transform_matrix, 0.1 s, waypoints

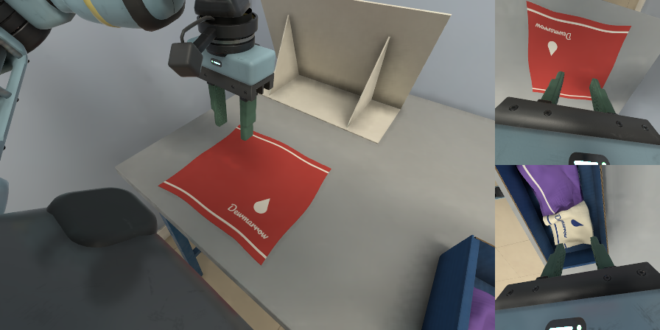R 466 -289 152, 1 0 -100, 100 -1 1, 46. L 435 262 148, 0 0 -100, 0 100 0, 46. Base. Head 40 47. Camera 220 52 373, 52 44 -73, 64 -77 0
right matrix: 0.005 1.000 0.010 0.466 1.000 -0.005 0.003 -0.289 0.003 0.010 -1.000 0.152; gripper: 0.046
left matrix: -1.000 0.000 -0.002 0.435 0.000 1.000 -0.001 0.262 0.002 -0.001 -1.000 0.148; gripper: 0.046
base: 0.000 0.000 0.000
head: 0.698 0.821

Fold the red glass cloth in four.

right matrix: 0.005 1.000 0.010 0.467 1.000 -0.005 0.003 -0.288 0.003 0.010 -1.000 0.151
left matrix: -1.000 0.001 0.005 0.435 0.001 1.000 -0.010 0.261 -0.005 -0.010 -1.000 0.148
base: 0.000 0.025 0.000
head: 0.688 0.822
